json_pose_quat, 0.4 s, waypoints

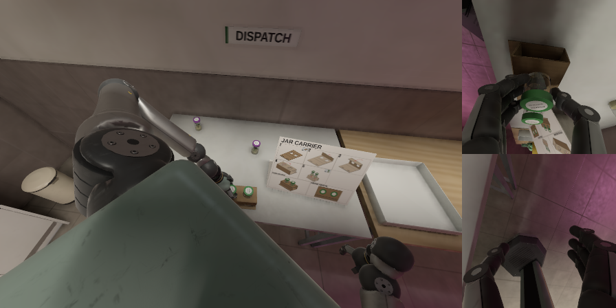R 409 -277 125, 1 -25 -97, -45 -87 22, 101, tips 0 -60 145, 23 58 147, 0 58 147, -23 58 147. L 316 267 79, 27 -28 -92, 72 70 0, 41, tips 0 27 144, 23 -23 146, 0 -32 147, -23 -23 146. Base. Head 45 54. Camera 104 53 817, 41 41 -81, 71 -70 0
{"right": {"position": [0.409, -0.277, 0.125], "rotation": [0.124, 0.965, -0.227, 0.034], "gripper": 0.101, "thumb": [0.000, -0.060, 0.145], "index": [0.023, 0.058, 0.147], "middle": [0.000, 0.058, 0.147], "ring": [-0.023, 0.058, 0.147]}, "left": {"position": [0.316, 0.267, 0.079], "rotation": [0.183, 0.383, 0.902, -0.075], "gripper": 0.041, "thumb": [0.000, 0.027, 0.144], "index": [0.023, -0.023, 0.146], "middle": [0.000, -0.032, 0.147], "ring": [-0.023, -0.023, 0.146]}, "base": [0.000, 0.000, 0.000], "head": [0.791, 0.951]}

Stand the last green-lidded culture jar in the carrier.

{"right": {"rotation": [0.123, 0.965, -0.227, 0.034], "middle": [0.000, 0.057, 0.147], "ring": [-0.023, 0.057, 0.147]}, "left": {"position": [0.316, 0.267, 0.077], "gripper": 0.055, "thumb": [0.000, 0.036, 0.145], "index": [0.023, -0.034, 0.145], "middle": [0.000, -0.040, 0.147], "ring": [-0.023, -0.033, 0.146]}}
